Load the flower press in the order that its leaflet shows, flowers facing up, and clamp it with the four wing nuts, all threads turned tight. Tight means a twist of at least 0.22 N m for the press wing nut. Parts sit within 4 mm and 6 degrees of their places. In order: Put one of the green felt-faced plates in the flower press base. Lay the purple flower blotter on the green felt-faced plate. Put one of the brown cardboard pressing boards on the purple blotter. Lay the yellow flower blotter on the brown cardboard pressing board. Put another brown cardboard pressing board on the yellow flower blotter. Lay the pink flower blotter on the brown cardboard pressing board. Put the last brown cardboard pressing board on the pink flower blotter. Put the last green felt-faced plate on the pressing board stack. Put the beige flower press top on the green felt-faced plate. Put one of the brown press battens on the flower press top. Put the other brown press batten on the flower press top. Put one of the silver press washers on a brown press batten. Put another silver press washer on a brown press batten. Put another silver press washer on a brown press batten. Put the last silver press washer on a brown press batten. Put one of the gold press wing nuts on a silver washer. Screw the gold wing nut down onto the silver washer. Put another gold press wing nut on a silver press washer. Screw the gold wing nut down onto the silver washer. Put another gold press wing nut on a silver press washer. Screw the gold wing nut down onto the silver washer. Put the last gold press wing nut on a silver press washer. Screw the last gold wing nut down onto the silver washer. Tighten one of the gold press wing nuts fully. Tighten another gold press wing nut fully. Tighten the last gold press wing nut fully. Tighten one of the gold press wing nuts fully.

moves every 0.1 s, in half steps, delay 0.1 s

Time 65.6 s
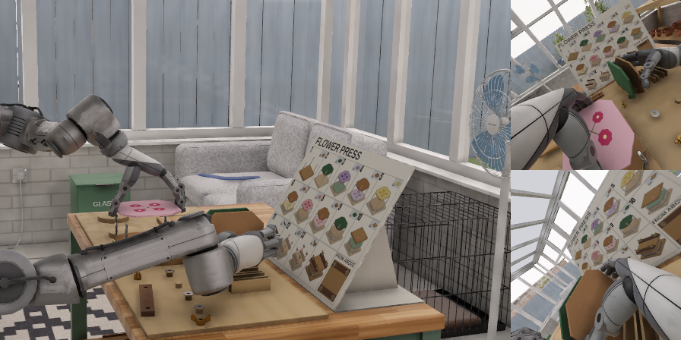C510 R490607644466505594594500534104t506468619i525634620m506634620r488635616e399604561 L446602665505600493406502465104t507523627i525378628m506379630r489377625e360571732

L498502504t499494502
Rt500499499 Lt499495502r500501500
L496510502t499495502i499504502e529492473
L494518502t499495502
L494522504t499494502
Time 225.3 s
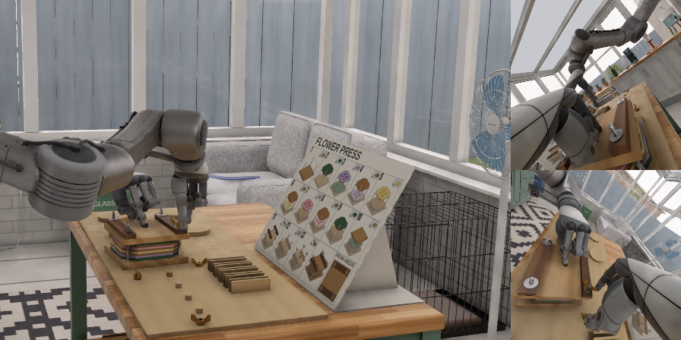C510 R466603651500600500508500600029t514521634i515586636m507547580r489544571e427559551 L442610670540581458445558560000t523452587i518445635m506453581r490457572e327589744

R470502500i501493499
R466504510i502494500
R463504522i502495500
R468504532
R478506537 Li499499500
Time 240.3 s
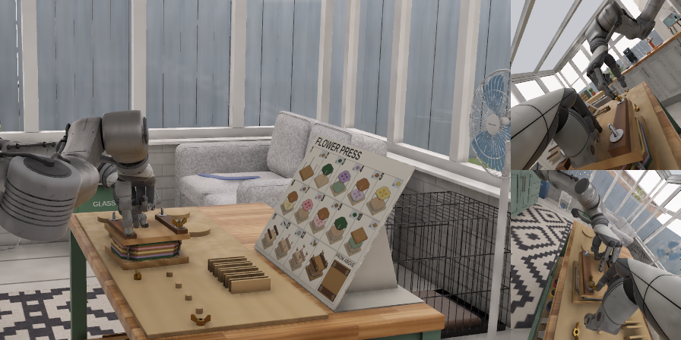C510 R440603637500600500509500600029t514521634i514585636m507547580r489544571e422562532 L443609670540581458445558560000t523452587i518445635m506453581r490457572e327588744

R467504514i502492499
R463504524i502494500
R474504531
R484504535i501500501
R502504530i500504501 Li500502499
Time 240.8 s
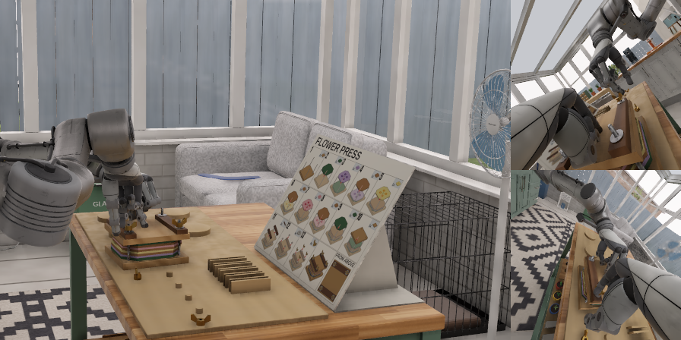C510 R433603641500600500509500600022t514521634i517573634m507547580r489544571e422564536 L443609670540581458445558560000t523452587i518446635m506453581r490457572e327588744

R515504523i500506501
R525504513i500507501
R530504502i499508501
R530502491i499507500
R527502483
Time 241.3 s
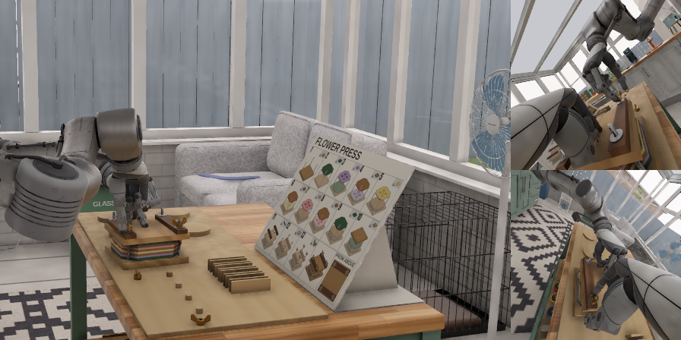C510 R438603644499600500508500600026t514522634i517580636m507547580r489544571e423563538 L442609670540581458445558559000t523452587i518445635m506453581r490457572e327588744

R519502477i499502500
R509504476i499498500
R501504484i499496500
Ri499494500
R498502502i500493499
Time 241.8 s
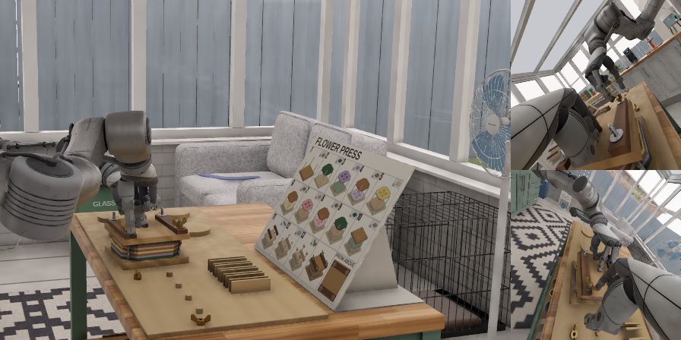C510 R442603639500600500509500600029t514521634i516586636m507547580r489544571e422562534 L443609670540581458445558560000t523452587i518445635m506453581r490457572e327588744

Ri500493499
R496502500i501493499
R490502495i501494500
R481504489i501494500
R474504493i501494500
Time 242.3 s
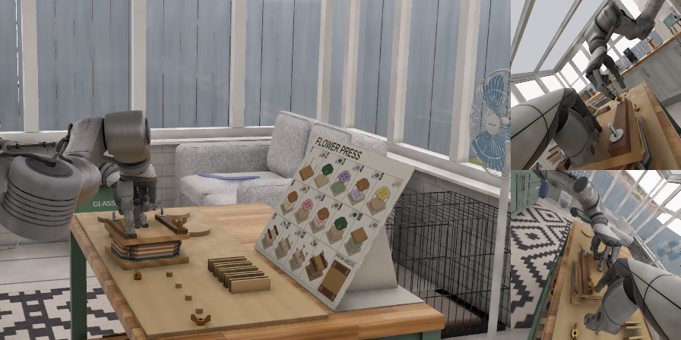C510 R441603638500600500509500600027t514521634i515581635m507547580r489544571e422562532 L443609670540581458445558560000t523452587i518445635m506453581r490457572e327588744

R468502502
R469504514
R469504524i502496499
R477504529
R486504533i502501500
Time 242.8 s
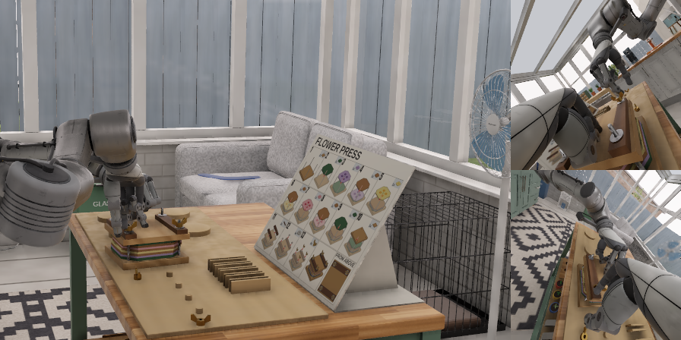C510 R434603640500600500509500600023t514521634i516574634m507547580r489544571e422564534 L443609670540581458445558560000t523452587i518446635m506453581r490457572e327588744

R503504530i500505501
R515504523i500507501
R525504513i499508501
R530504502i499508501
R530502493i498506501
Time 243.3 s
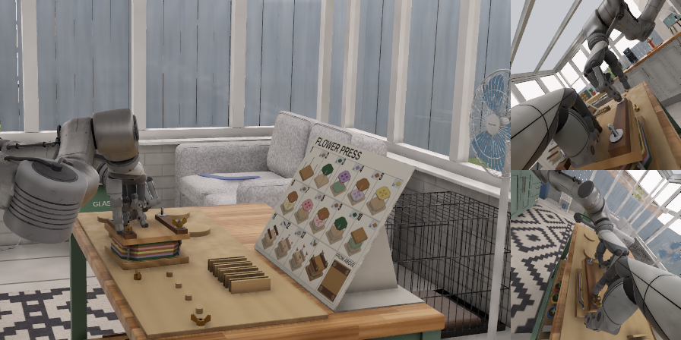C510 R437603645499600500509500600024t514522634i518577635m507547580r489544571e423564539 L443609670540581458445558560000t523452587i518445635m506453581r490457572e327588744

R527502483i498505501
R517502477e489482442
R507502474i499498500
R495502476i499496499
R483502483i500494499
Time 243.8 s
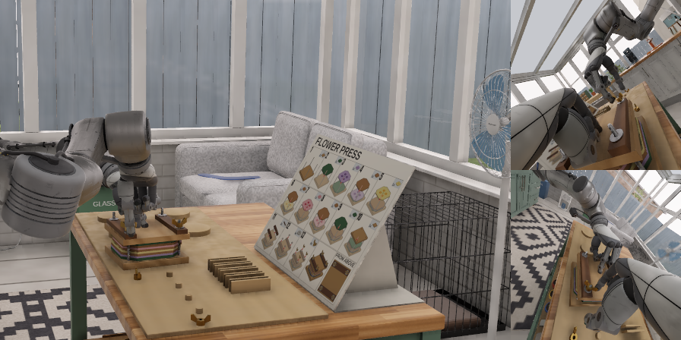C510 R441603639500600500509500600029t514521634i516587636m507547580r489544571e422561533 L443609670540581458445558559000t523452587i518445635m506453581r490457572e327588744

R476502493i500493499
R468504502i501492499
R467504514i502492499
R463504524i502494500 Li500502499
R473504529
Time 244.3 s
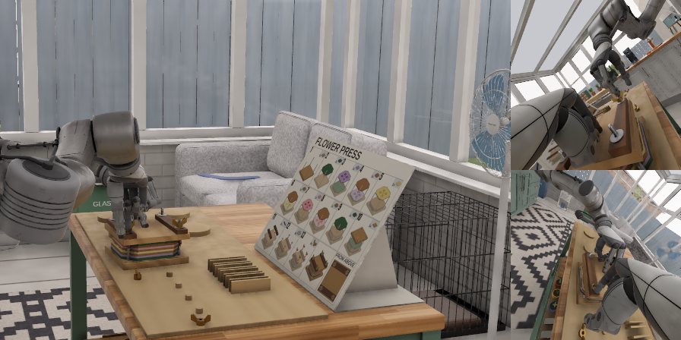C510 R436603638500600500510500599025t514521634i515578634m507547580r489544571e422563533 L443609670540581458445558560000t523452587i518446635m506453581r490457572e327588744

R484506533 L498522506
R502506530i501504501
R515504523i500506501 Li500502499
R523504515i500507501
R528504505i499508501
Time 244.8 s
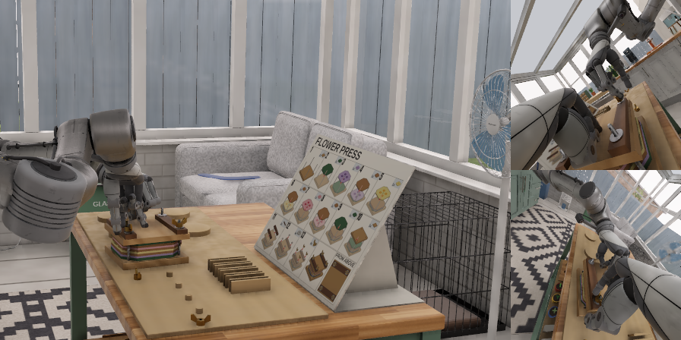C510 R435603645500600500509500600023t514522634i518575635m507547580r489544571e423563539 L443609670540581458445558559000t523452587i518445635m506453581r490457572e327588744

R530504493i499507500
R529502483i498506500
R519502475
R509504474i499499500
R495504476i499496500
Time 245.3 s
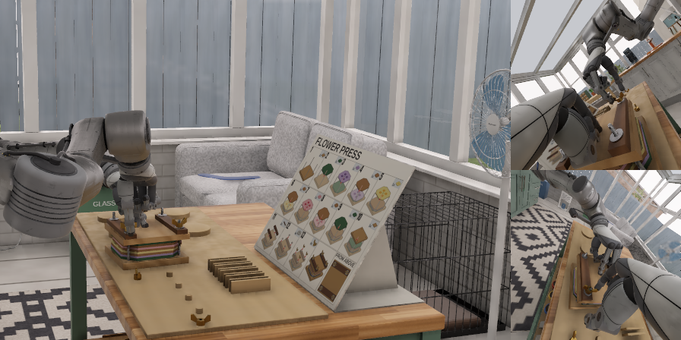C510 R442603641500600500509500600029t514522634i516587636m507547580r489544571e423561534 L443610670540581458445558559000t523452587i518445635m506453581r490457572e327588744

R483502483i500494500
R474502491i500492500
R468504502i501492499
R467504514i502492499
R463504524 Li500502499
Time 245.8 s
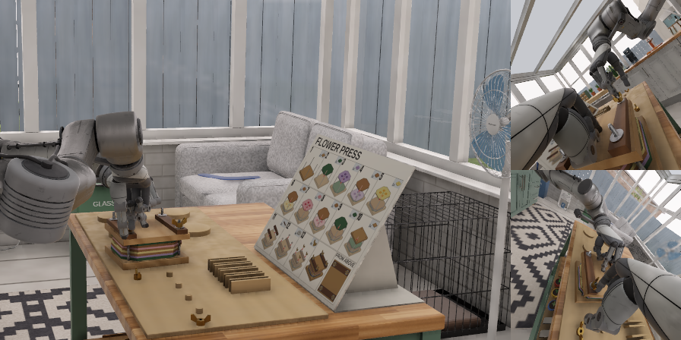C510 R437603637500600500510500600026t514521634i515580635m507547580r489544571e421563532 L443609670540581458445558560000t523452587i518446635m506453581r490457572e327588744

R473504529
R486506533
R502506532i501503501
R513504525i500506501
R523504515i500507501
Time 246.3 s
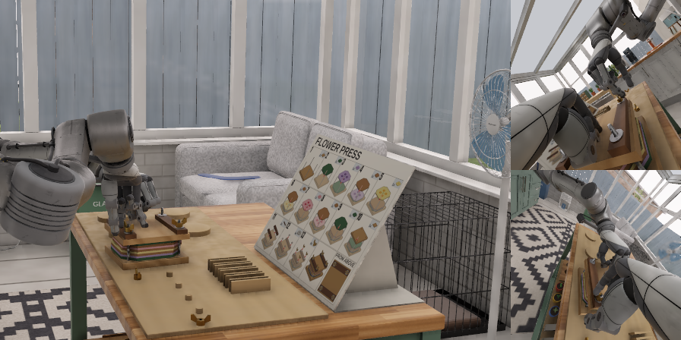C510 R434603644500600500509500600023t514521634i517574634m507547580r489544571e423564538 L443609670540581458445558560000t523452587i518445635m506453581r490457572e327588744

R530504502i499507501
R530502491i499506501
R527502485i498505501
R517498489
R510494498
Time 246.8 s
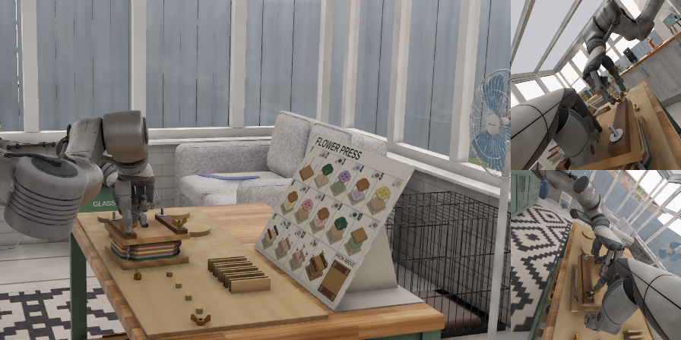C510 R441603643500600500509500600028t514522634i517585636m507547580r489544571e423562537 L443610670540581458445558559000t523452587i518445635m506453581r490457572e327588744

Ri500497499
Ri500496499
Ri500495499
Ri500495500
R498500502i501494500
R498484502
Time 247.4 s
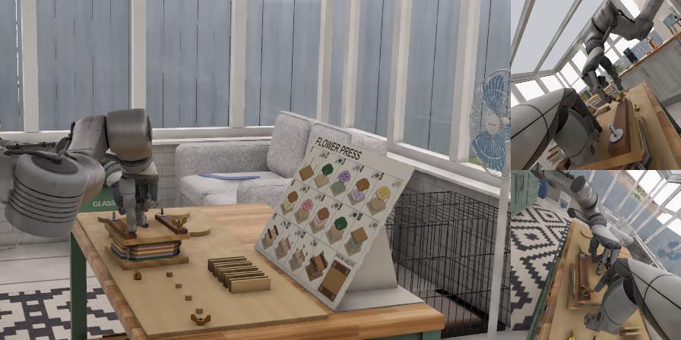C510 R442602643500600500509500600028t514521634i515583636m507547580r489544571e424561537 L443610670540581458445558560000t523452587i518445635m506453581r490457572e327588744

R498470502i501493499
R496476502i501494499
Ri500501500
hold
R500504502
R500504502500502500500t500501500i500498500
